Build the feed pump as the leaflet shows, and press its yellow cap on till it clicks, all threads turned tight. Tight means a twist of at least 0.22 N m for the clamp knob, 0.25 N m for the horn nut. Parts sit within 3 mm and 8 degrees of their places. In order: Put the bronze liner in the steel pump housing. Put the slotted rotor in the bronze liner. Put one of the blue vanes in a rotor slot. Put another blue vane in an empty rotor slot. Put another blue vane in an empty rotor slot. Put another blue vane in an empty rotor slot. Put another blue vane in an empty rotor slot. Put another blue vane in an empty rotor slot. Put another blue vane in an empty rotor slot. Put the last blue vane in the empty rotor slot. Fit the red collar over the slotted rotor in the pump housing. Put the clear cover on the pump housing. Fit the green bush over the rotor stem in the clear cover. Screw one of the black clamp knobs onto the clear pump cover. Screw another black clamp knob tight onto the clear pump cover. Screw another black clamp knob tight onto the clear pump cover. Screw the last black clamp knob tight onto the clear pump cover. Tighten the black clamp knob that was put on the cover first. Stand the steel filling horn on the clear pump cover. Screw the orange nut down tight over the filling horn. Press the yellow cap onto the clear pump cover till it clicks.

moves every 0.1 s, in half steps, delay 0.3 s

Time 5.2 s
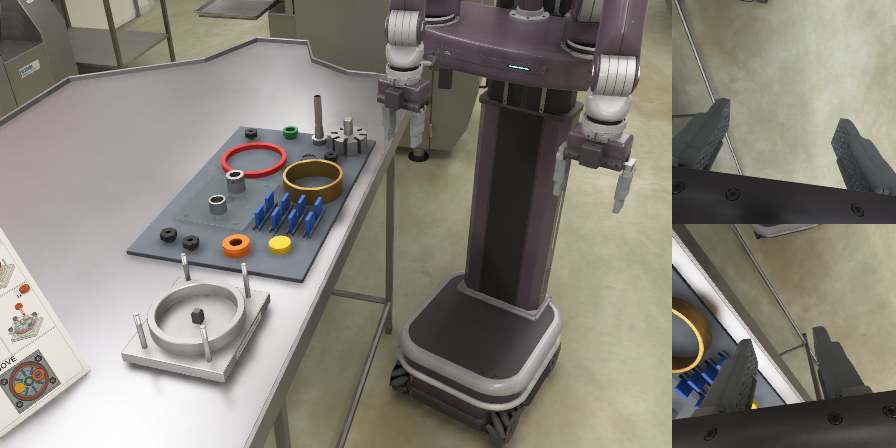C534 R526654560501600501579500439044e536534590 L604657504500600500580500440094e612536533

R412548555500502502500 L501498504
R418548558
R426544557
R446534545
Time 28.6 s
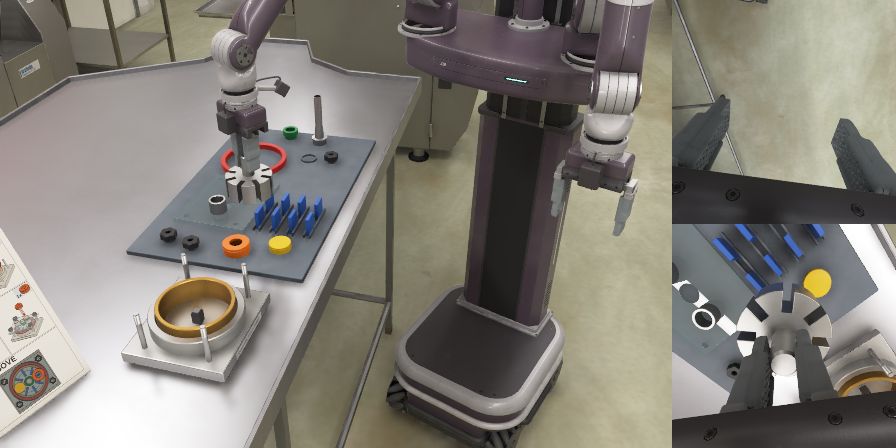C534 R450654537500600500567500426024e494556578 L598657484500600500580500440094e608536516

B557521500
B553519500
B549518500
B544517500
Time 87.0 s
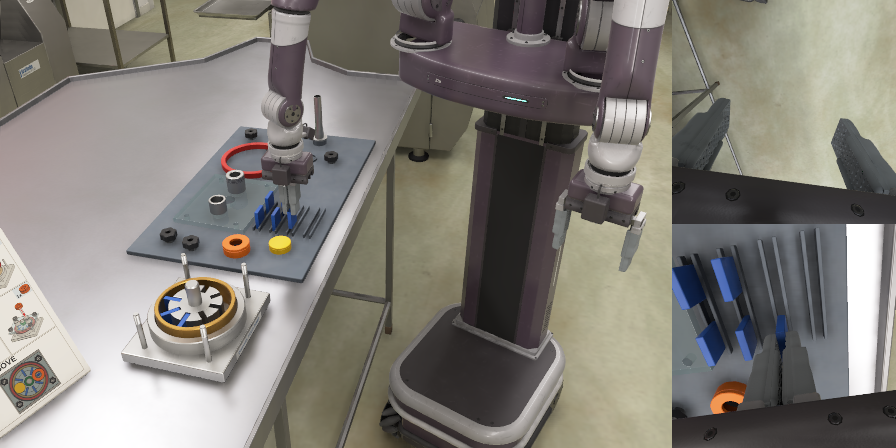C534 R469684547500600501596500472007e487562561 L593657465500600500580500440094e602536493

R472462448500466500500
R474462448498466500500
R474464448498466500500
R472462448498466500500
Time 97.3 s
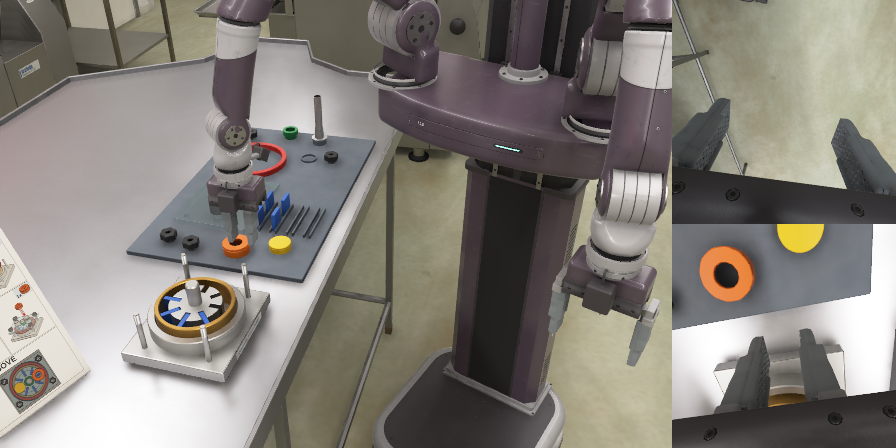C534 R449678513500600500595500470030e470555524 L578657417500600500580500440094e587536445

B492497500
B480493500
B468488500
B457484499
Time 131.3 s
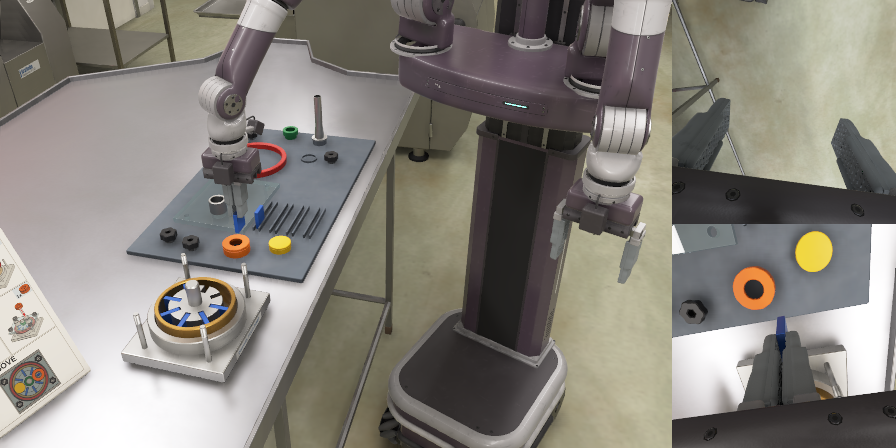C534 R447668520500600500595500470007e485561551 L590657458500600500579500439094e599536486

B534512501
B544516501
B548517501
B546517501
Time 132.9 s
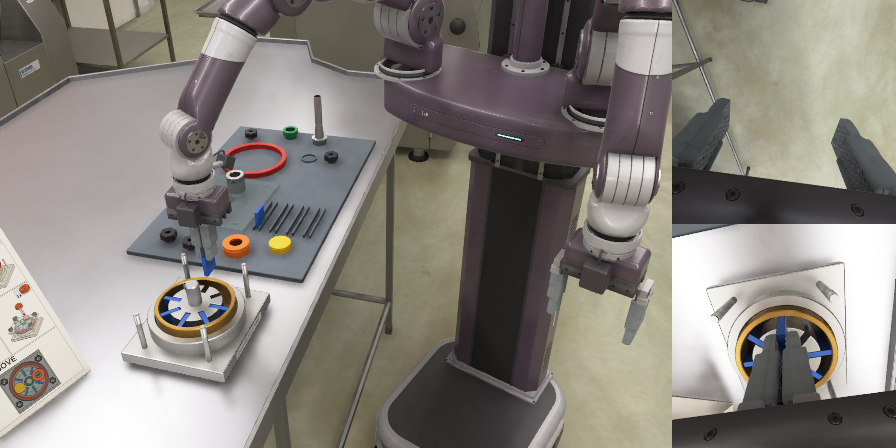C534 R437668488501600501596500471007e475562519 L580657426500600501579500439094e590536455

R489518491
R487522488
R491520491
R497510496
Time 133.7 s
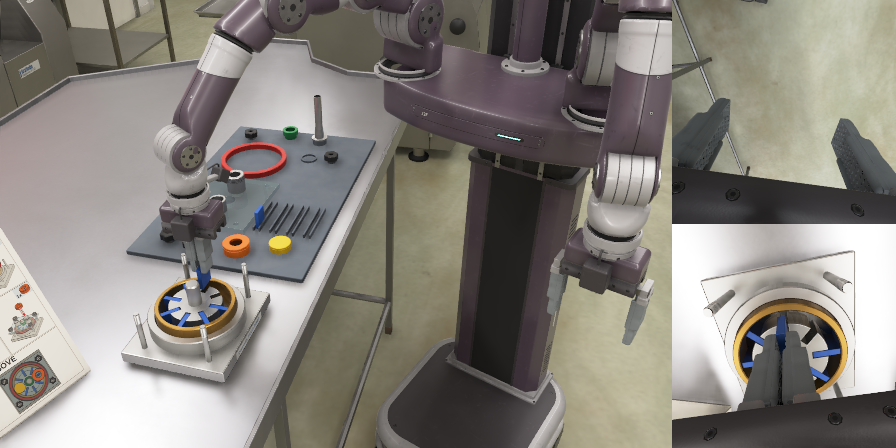C534 R434673485501600501596500471007e473568518 L580657427500600500579500439094e590536455

R501500504
R503502506
R503506504
R502508502
R502510502
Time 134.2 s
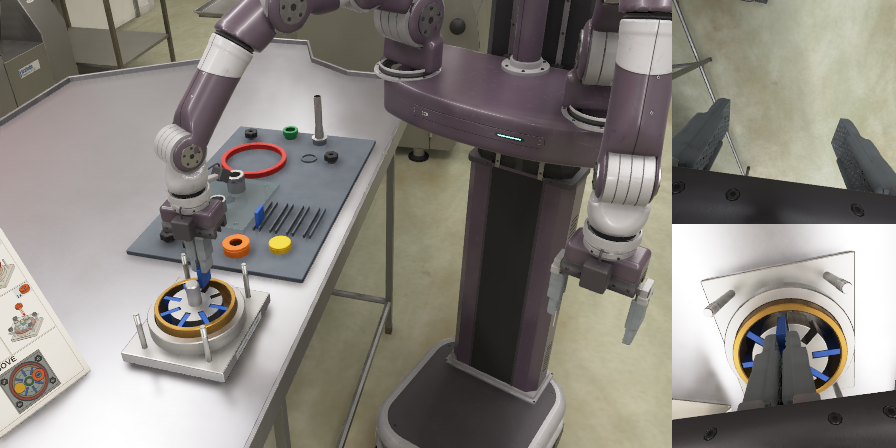C534 R434673486500600501596500471007e473568518 L580657427500600500579500439094e590536455

R500508502
R502508502
R502512502
R502512502
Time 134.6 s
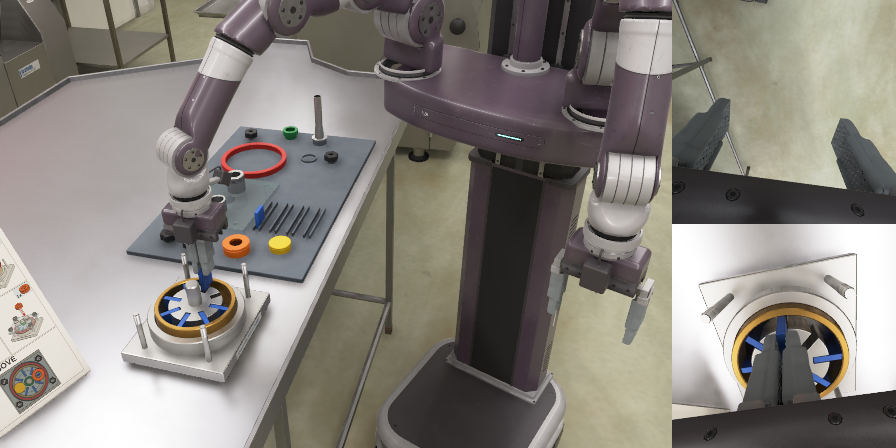C534 R435675486500600500596500471007e473569518 L580657427500600500579500439094e590536455

R502510502
R502508502
R502508502
R502510502
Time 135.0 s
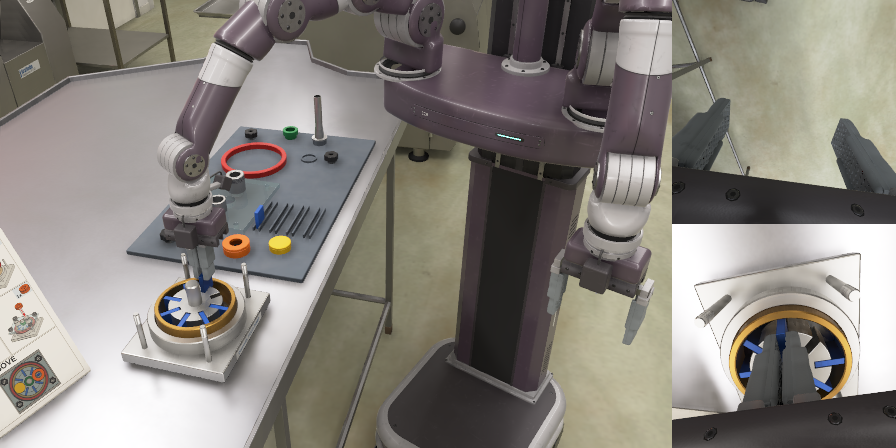C534 R435677486500600500596500471007e473571517 L580657427500600500579500439094e590536455

R502510502
R502510502
R502510502
R502508502
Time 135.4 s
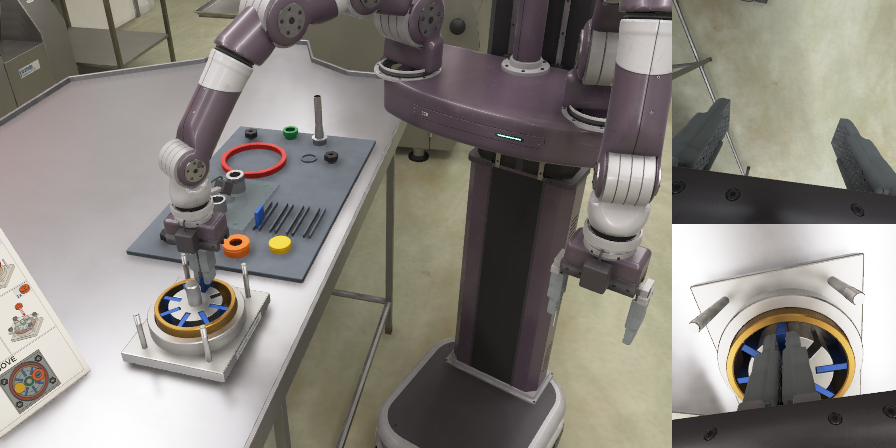C534 R435680486500600500596500471007e472573517 L580657427500600500579500439094e590536455

R502506502
R502506502
hold
hold
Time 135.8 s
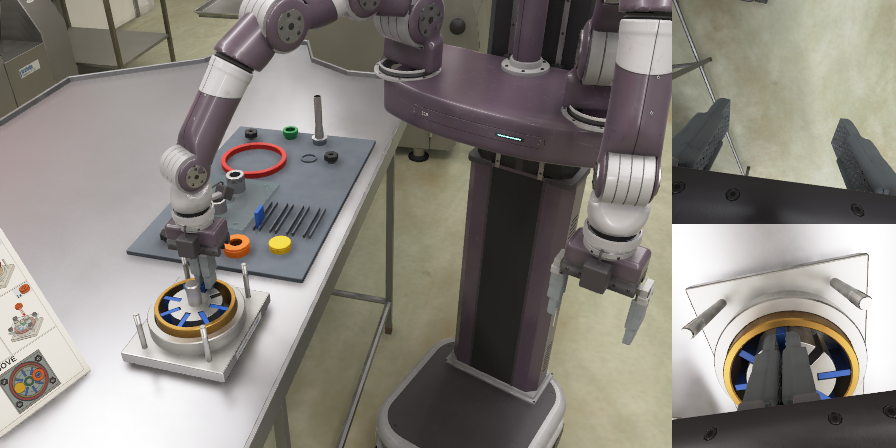C534 R435682486500600500596500471007e472575517 L580657427500600500579500439094e590536455

hold
R502498502500500500510
R502498502500500500507
hold
hold
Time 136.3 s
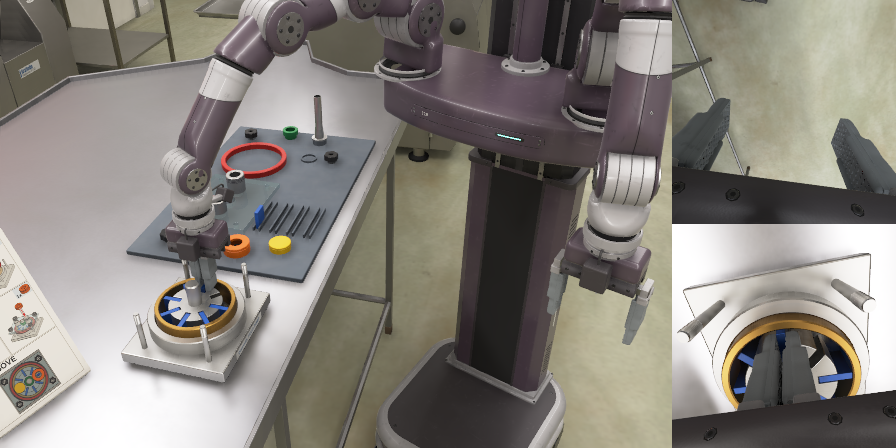C534 R435683486500600500596500471007e472576517 L580657427500600500579500439094e590536455

R500488502
R501470506
R508466529500500500516
R516476567500498500500
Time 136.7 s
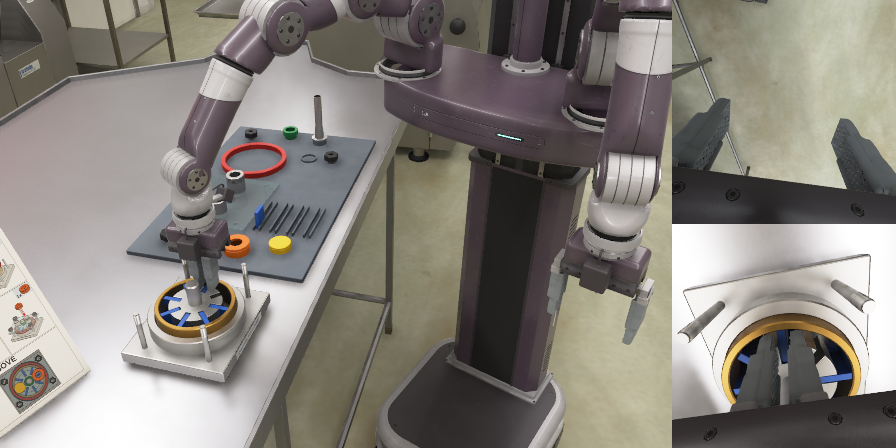C534 R435683486500600500596500471014e472576517 L580657427500600500579500439094e590536455

R520488595500496500500
R525496606
R526498608
R524498608
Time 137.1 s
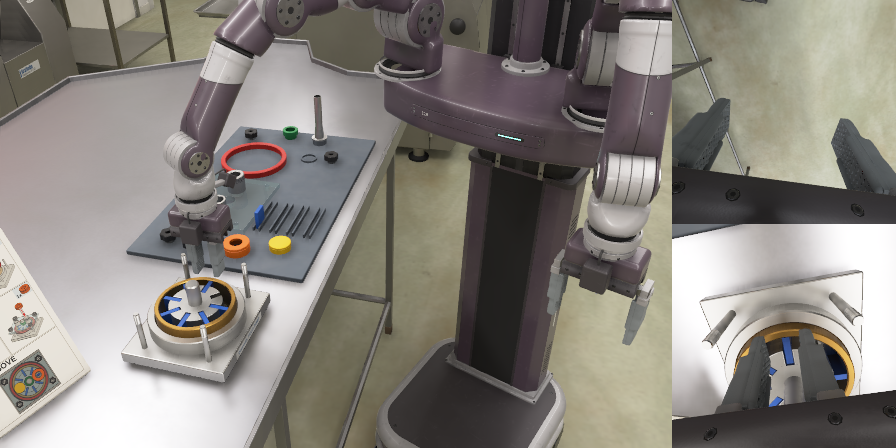C534 R436678493500600500596500471030e472568521 L580657426500600501579500439094e590536455

R525500606500502500500
R525500604500504500500
R522500592502504500500
R515500569502504500500
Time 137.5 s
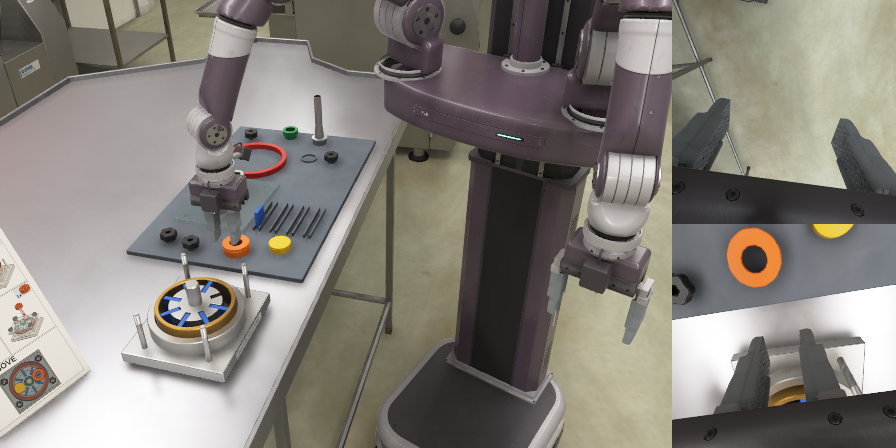C534 R441677516500600500596500472030e471559532 L580657427500600501579500439094e590536455

R511498542502504498500
R504498517
hold
hold
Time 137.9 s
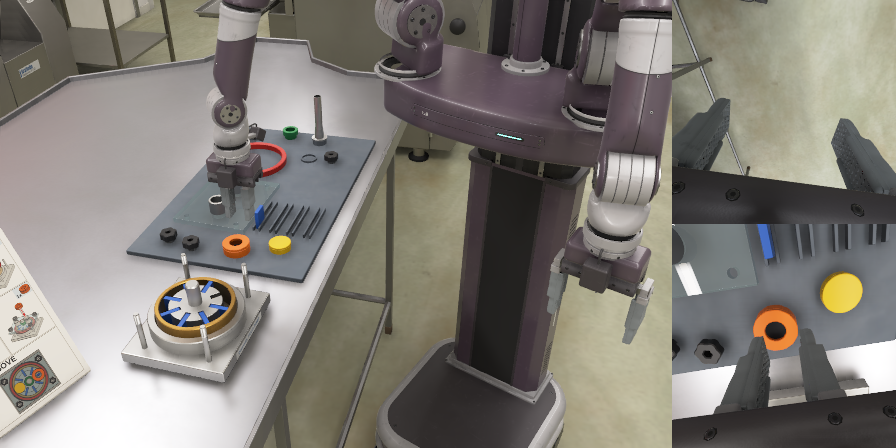C534 R446678535500600499595500470030e470555544 L580657427500600500579500439094e590536455

R502498502
B496498500
B484494500
B470489500
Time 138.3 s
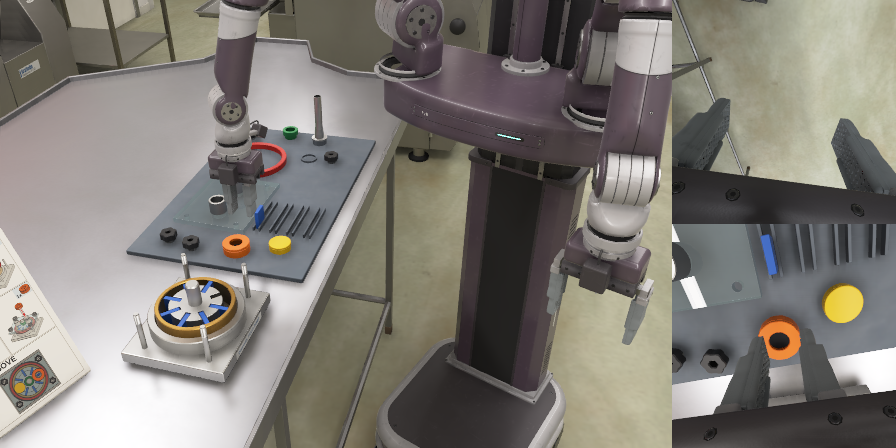C534 R446677537501600500595499469030e470555545 L580657427500600500579500439094e590536455

B462487501
B463487501
B472490500
B488495500
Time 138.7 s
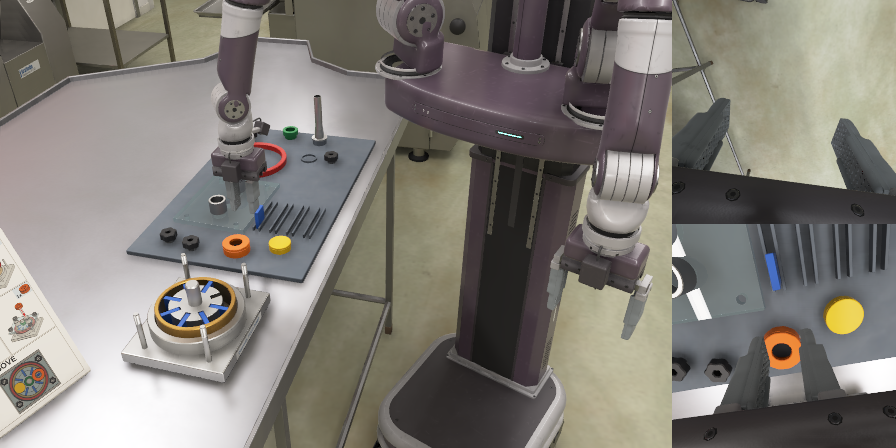C534 R448678542501600501595500469030e472555552 L582658432500600501579500439094e592536462

hold
hold
hold
hold
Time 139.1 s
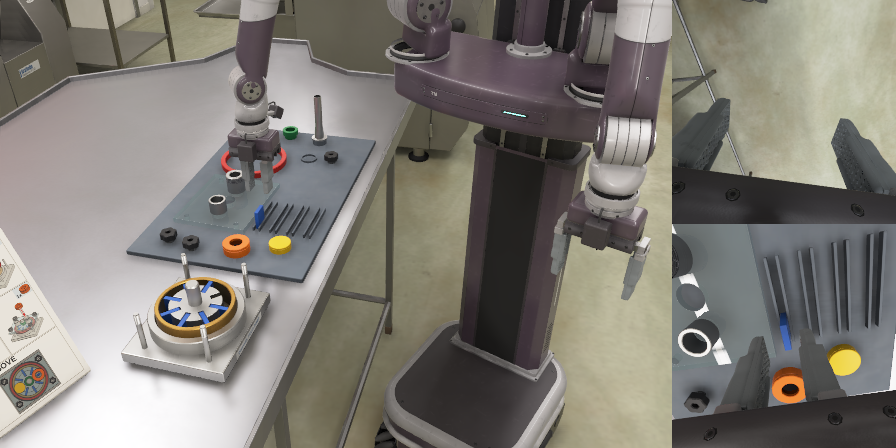C534 R453677557500600499595499469030e476555563 L587656448500600499579500439094e596536474

hold
hold
hold
hold
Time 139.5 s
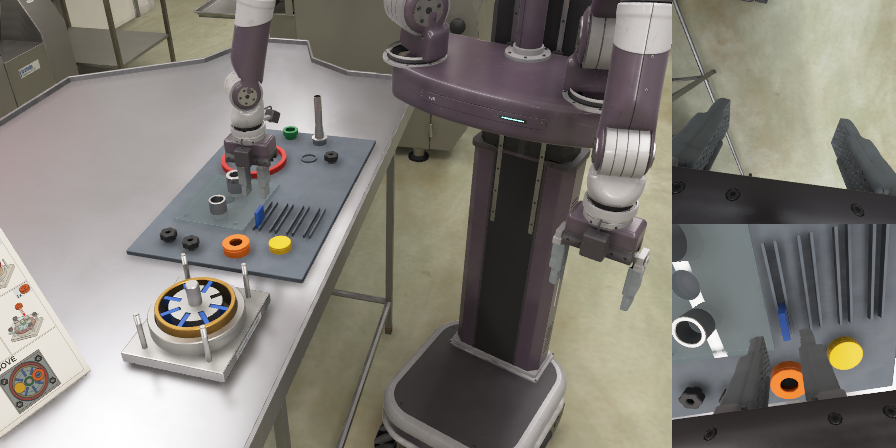C534 R452678554501600500595499469030e476555563 L586657444500600501579500439094e596536473

hold
R502510500500500500497
R502524498
R501536496500502500497
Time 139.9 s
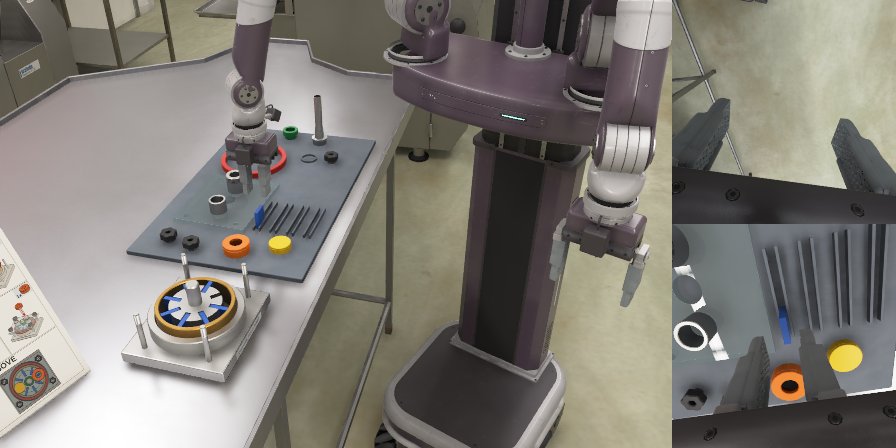C534 R452678555501600500595499469030e476555563 L586657445500600500579500439094e595536473

R501542496
R501538496
R502526500
R502512502
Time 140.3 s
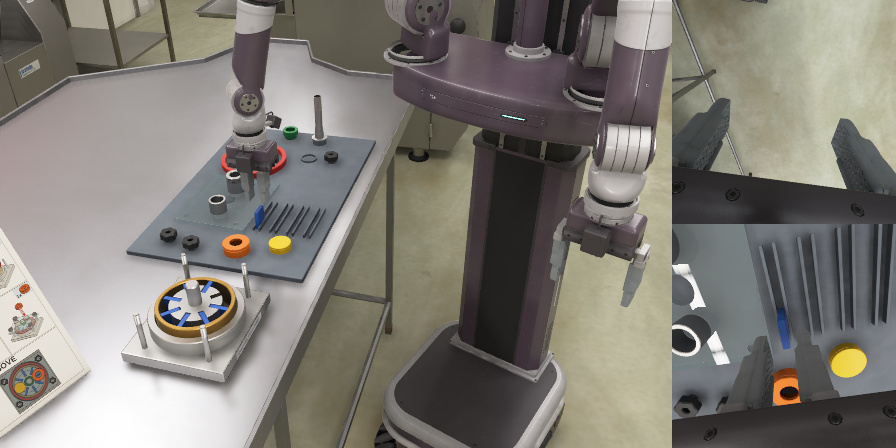C534 R452682554501600501595499468024e474560562 L586657445500600500579500439094e596536473

hold
R502498500
R502498500500500502476
hold
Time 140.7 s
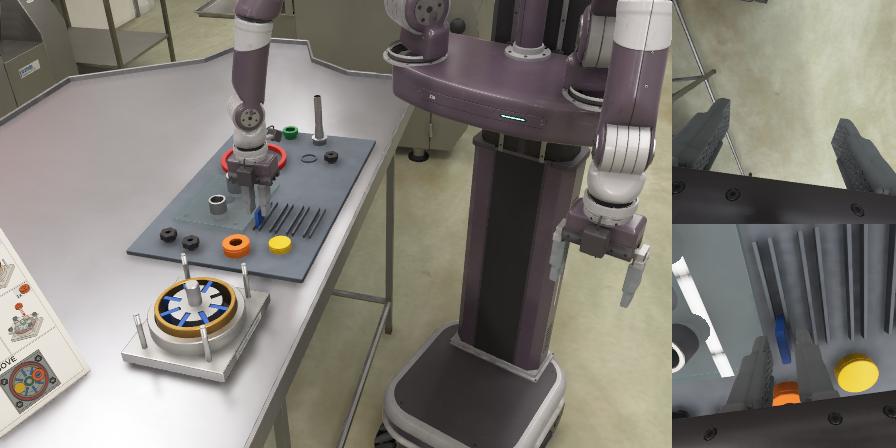C534 R452689554501600501595499468024e472565561 L586657445500600500579500439094e596536473

hold
hold
hold
hold
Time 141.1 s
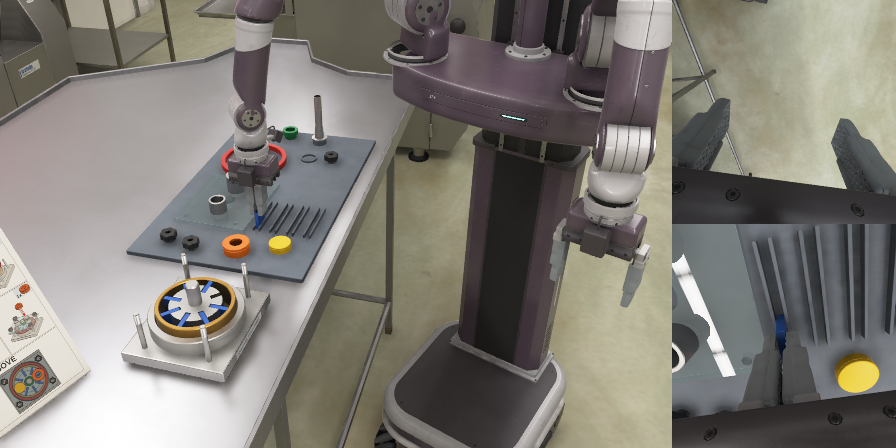C534 R452689554500600500595500468007e472565561 L586657445500600500579500439094e596536473

R502478500
R502458496500502500500
R505446480500514500500
R507444463500528500500
R506448452498534498500
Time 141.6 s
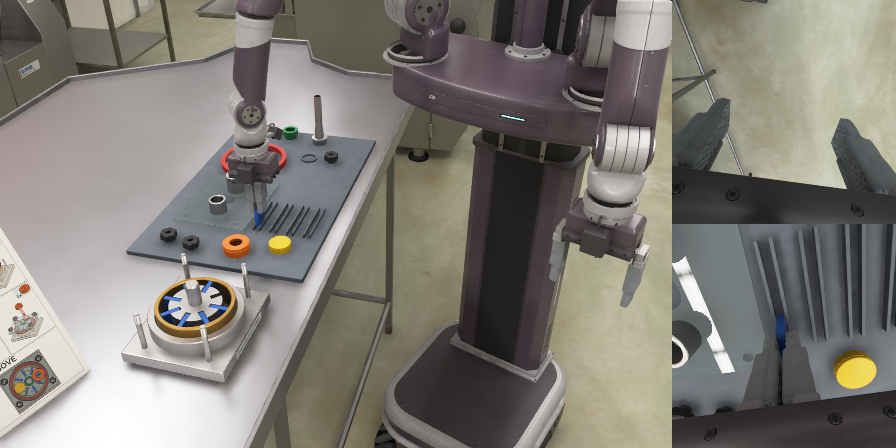C534 R452686553500600500595500468007e473564561 L586657445500600500579500439094e596536473

R507454448498538498500
R507456446500538500500
R507456448500538500500
R506456450498538500500
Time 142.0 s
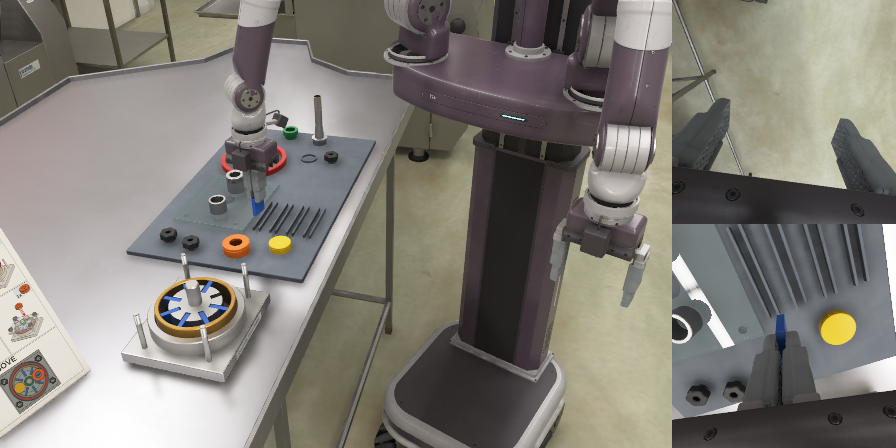C534 R453675545500600500586500449007e478554557 L586657445500600500579500439094e596536473

R508458451498536500500
R506458450498536500500
R506462454498534498500
R505470464500528498500
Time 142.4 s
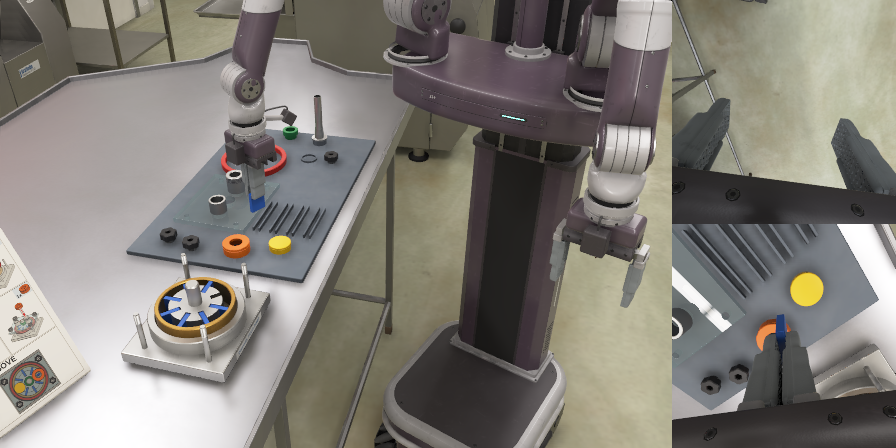C534 R454666534500600500568500426007e483548552 L586657445500600500579500439094e596536473

R503480476500520500500
R502488488
hold
hold
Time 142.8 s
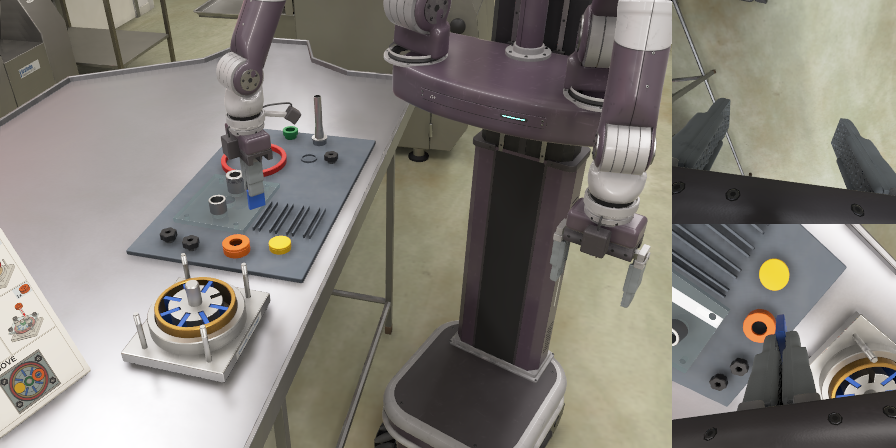C534 R455658524501600501549500413007e488545548 L586657445500600500579500439094e596536473

hold
B503501500
B512505500
B525509499
B538514499
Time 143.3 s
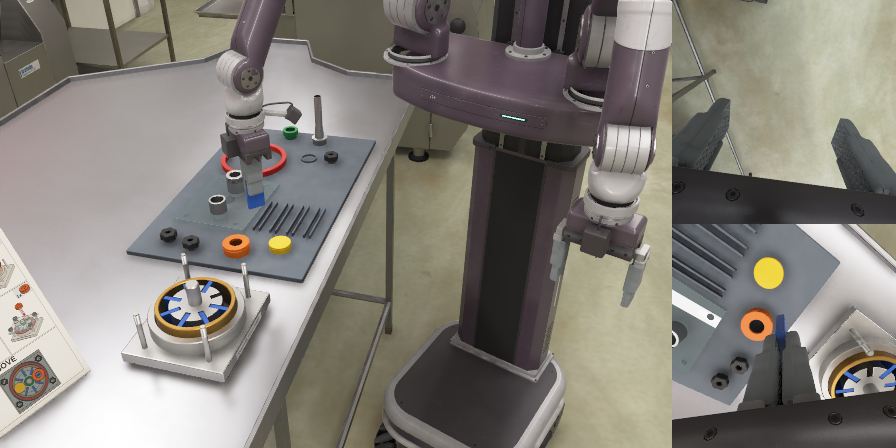C534 R455658523500600500547500412007e488544548 L586657445500600500579500439094e596536473

B547517499
B552519499
B553519499
B551519500
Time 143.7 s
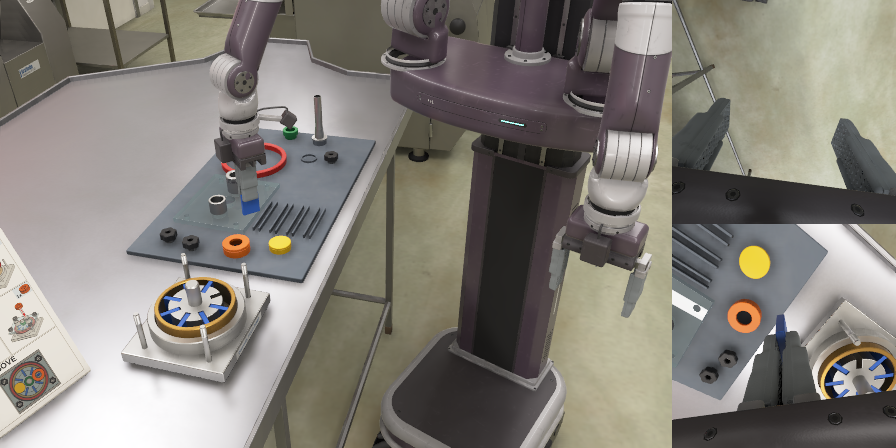C534 R452657515500600499547499412007e485544538 L583656436500600500579500439094e592536463

B544516500
B534512499
R503496508 B522508499
hold
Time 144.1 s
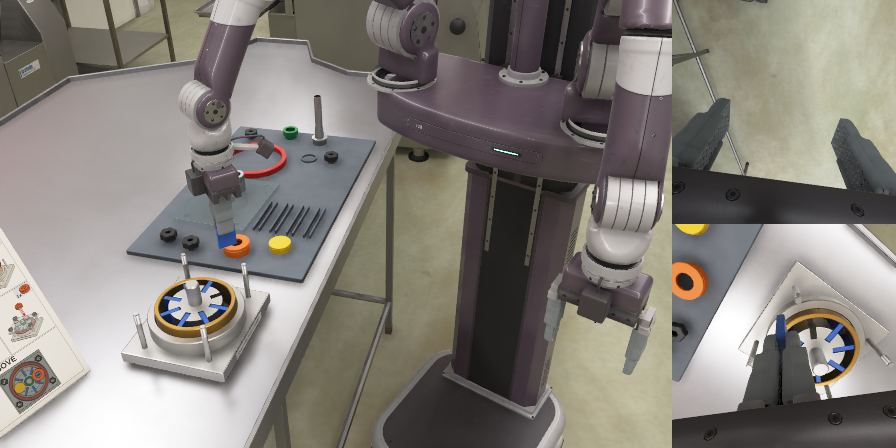C534 R444658490500600500547500412007e478544515 L575657411500600501579500439094e585536440

hold
hold
hold
hold
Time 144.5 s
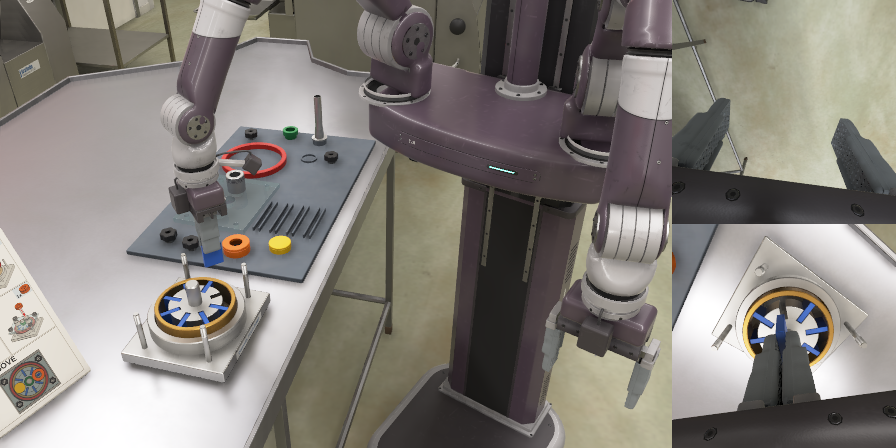C534 R441658480500600501546500411007e475543505 L572657400500600501579500439094e581536430

hold
hold
hold
hold
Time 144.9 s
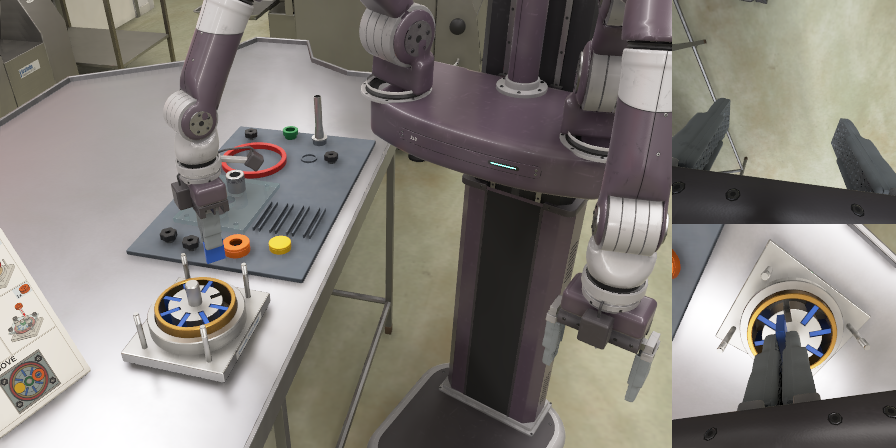C534 R441657481500600500546500411007e474544505 L572657402500600500579500439094e581536430

R502514502
R502532498
R500550498
R502558500
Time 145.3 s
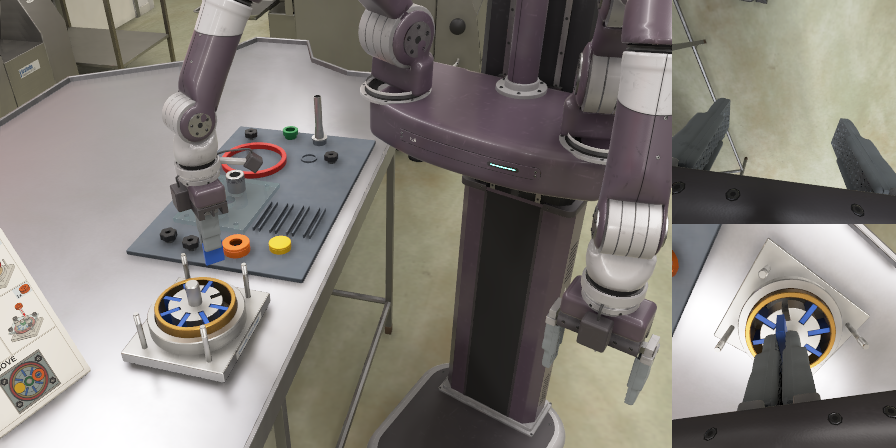C534 R441657481500600500546500411007e474544505 L572657402500600500579500439094e581536430

R502550502
R502534502
R502516502 L502498502
hold
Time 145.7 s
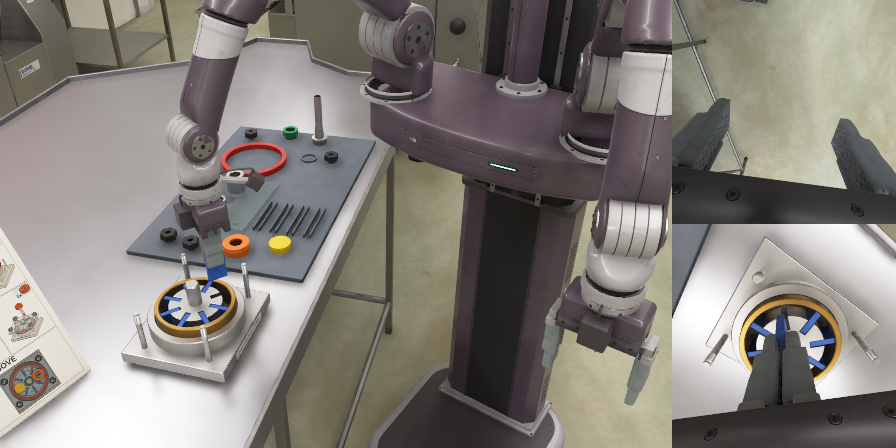C534 R441668480501600501546500411007e471551502 L572657401500600501579500439094e581536430

R502498502500498500500
hold
hold
hold
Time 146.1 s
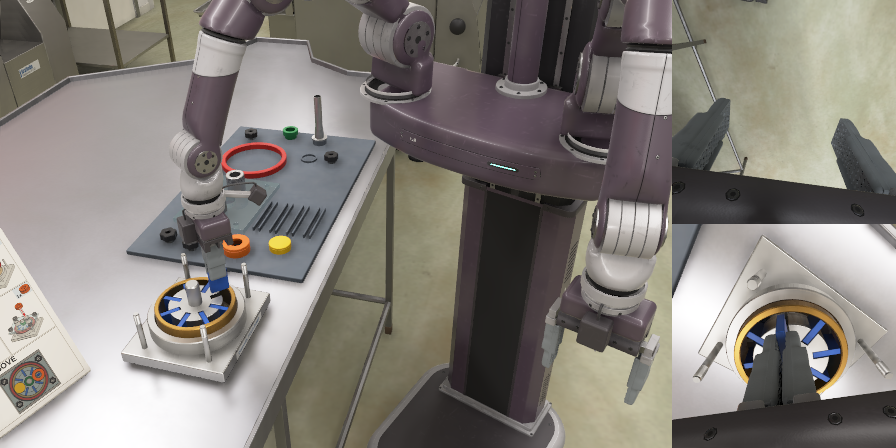C534 R441673480500600500546500411007e469555501 L572657401500600500579500439094e581536430

R500500500
R500502500500498502500
R502504500
R502508502
R502510502
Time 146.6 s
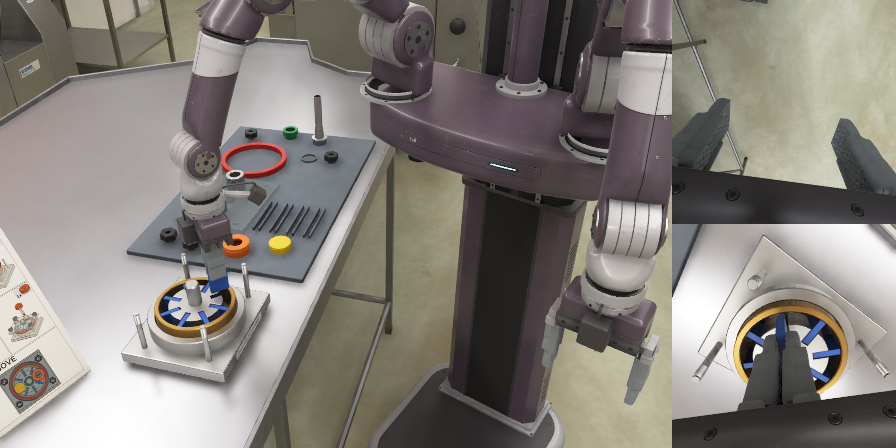C534 R441673480500600500547500412007e469555501 L572657401500600500579500439094e581536430

R500510502
R500510502
R502512502
R504510502
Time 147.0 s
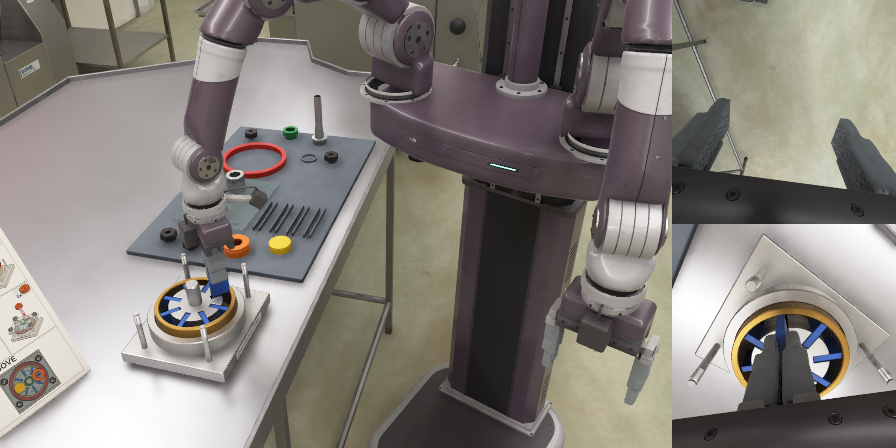C534 R441675480500600500548500412007e469556501 L572657401500600500579500439094e581536430

R504510502
R504510502
R504510502
R504510502
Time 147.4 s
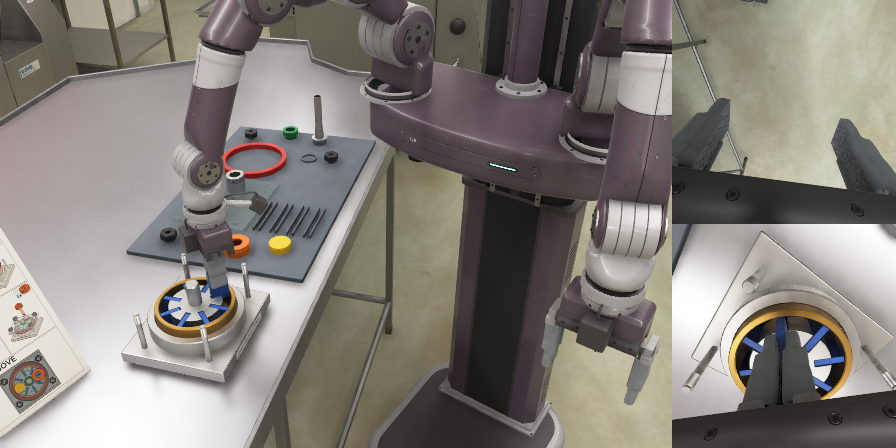C534 R441677480499600500548500412007e468558500 L572657401500600500579500439094e581536430

R504510502
R502510502
R501510504
R504510502
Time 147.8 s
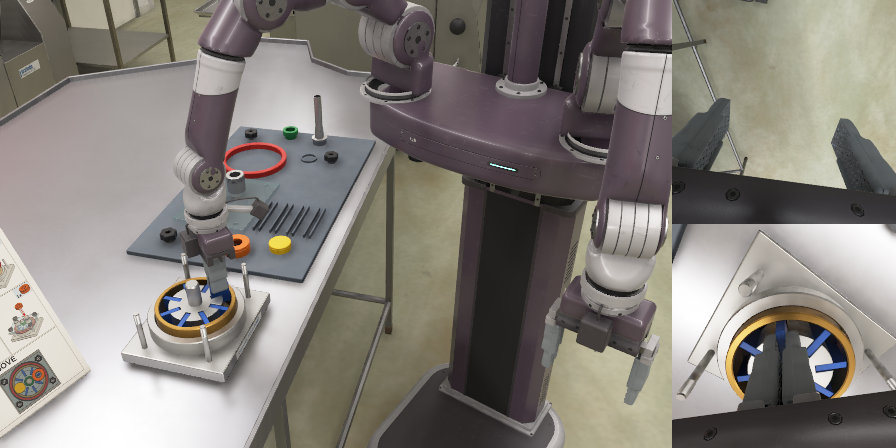C534 R441680480499600500548500412007e468560500 L572657401500600500579500439094e581536430

R504510502
R504508502
hold
R504500502
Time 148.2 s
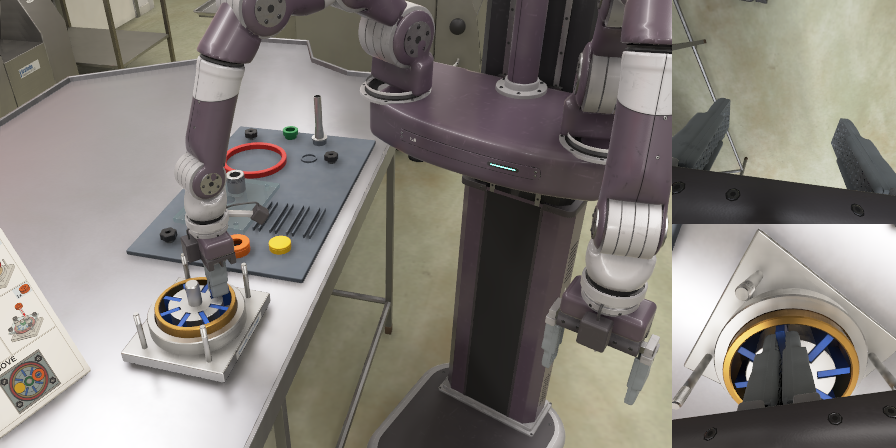C534 R441682480499600500548500412007e467562499 L572657401500600500579500439094e581536430

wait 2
R504500502500500498510
R504500502500500498507
hold
R500498502
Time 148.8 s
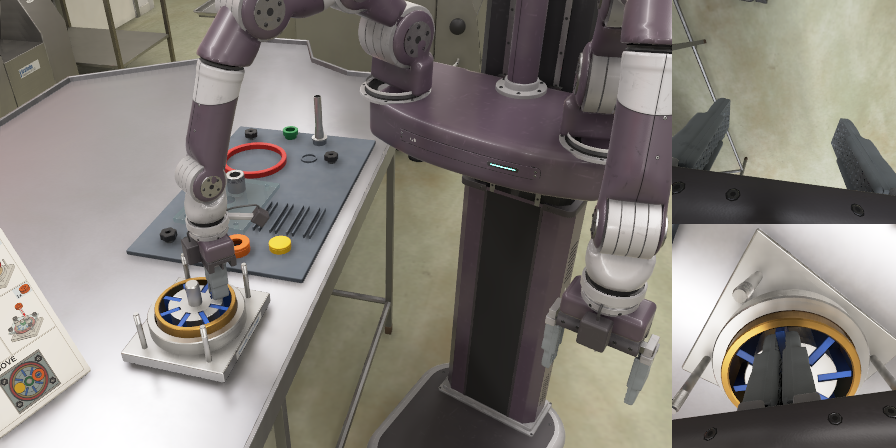C534 R441683480499600500548500412007e467563499 L572657401500600500579500439094e581536430

R499488504
R499470506
R500464530500498500528
R497476570500494500500
